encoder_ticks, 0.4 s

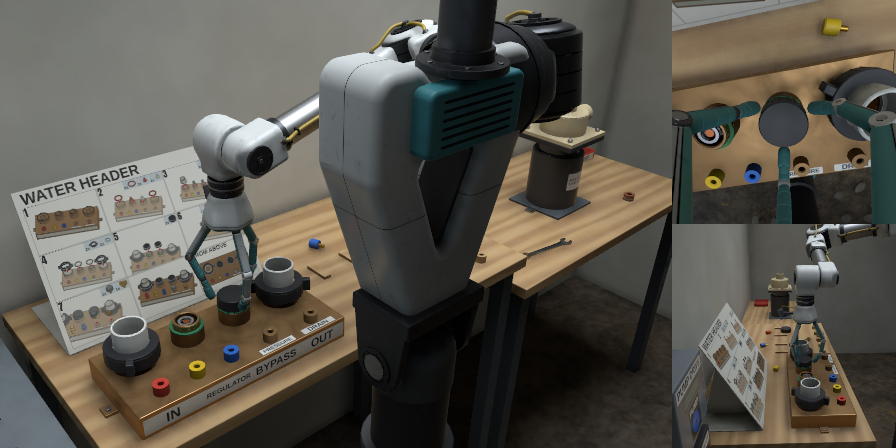R joints 80 29 -108 116 71 -74 -139, 457 -25 96, 0 0 -100, -64 -77 0, 62, tips 0 -38 199, 32 19 199, -32 19 199. Torso joints 497. Base. Camera -442 513 787, 67 -58 -47, -65 -76 1
2956,2380,822,3373,2854,1202,469,62,0,-38,199,32,19,199,-32,19,199,497,0,0,2048

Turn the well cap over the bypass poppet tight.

2952,2382,826,3375,2852,1199,505,52,0,-32,199,28,16,199,-28,17,199,497,0,0,2048
